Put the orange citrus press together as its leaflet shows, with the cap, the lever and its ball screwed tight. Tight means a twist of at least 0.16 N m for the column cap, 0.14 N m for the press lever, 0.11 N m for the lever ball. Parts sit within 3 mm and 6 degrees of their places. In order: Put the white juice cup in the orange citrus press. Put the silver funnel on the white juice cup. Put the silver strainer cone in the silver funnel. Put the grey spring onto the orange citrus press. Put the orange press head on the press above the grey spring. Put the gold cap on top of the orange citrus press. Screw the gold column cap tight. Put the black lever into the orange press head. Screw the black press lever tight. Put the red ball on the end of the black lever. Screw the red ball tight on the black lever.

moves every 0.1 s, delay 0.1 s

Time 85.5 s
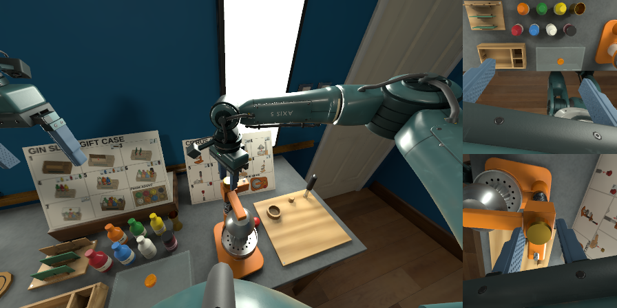C537 R502585329500600500439501580041e574521311 L420545305500600500600500505110e375520253

R500501500500477500500
R501500500500457500500
R501500500500447500500
R500500500500445500500e500504501
R500500500500445500500
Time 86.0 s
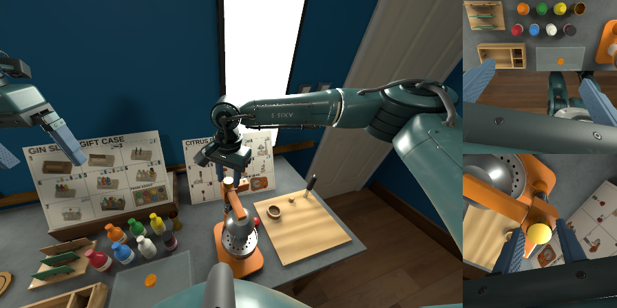C537 R502586329500600500404500527041e575523311 L420545305500600500600500505110e374520253

R500500500500445500500
R500500500500446500500
R500500500500445500500
R500500500500445500500
R500500500500445500500
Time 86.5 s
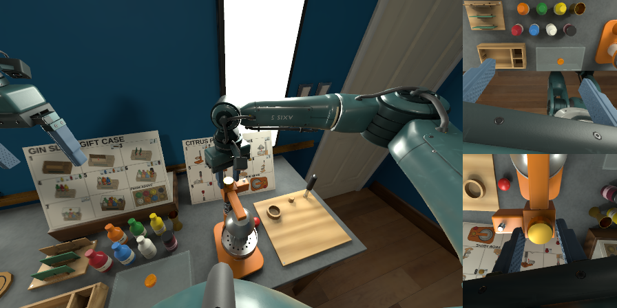C537 R502586329500600500435500424041e576527312 L420545305500600500600500505110e375520253

R500500500500445500500e501501500
R500500500501446500500
R500500499501446500500
R500500500500445499500
R500501500500445499500
